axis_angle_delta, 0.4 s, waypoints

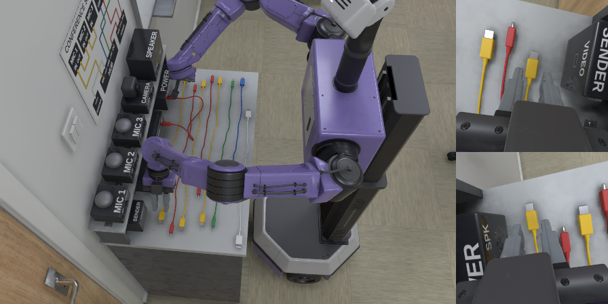R 557 -313 41, 8 -50 -86, -99 2 -10, 26. L 571 227 39, 1 50 -86, 100 -2 0, 26. Base. Camera 308 730 1271, 4 -50 -86, -100 -6 -1

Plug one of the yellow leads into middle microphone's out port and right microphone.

right position: 0.2 -1.3 -2.3; rotation: 0.10 -0.97 -0.23 0.2
left position: 0.1 1.4 -2.3; rotation: -0.34 -0.79 -0.50 0.1
base: 0.0 0.0 0.0
